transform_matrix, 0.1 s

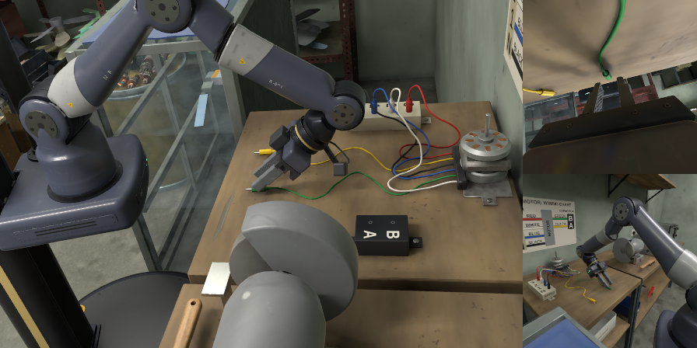R 434 -141 31, -75 15 -65, -20 -98 0, 28. Camera 449 -1005 647, -1 82 -57, 98 -9 -15
matrix: 0.635 -0.203 -0.746 0.434 -0.130 -0.979 0.155 -0.141 -0.762 -0.001 -0.648 0.031; gripper: 0.028

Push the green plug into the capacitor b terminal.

matrix: 0.636 -0.202 -0.745 0.434 -0.130 -0.979 0.155 -0.141 -0.761 -0.001 -0.649 0.020
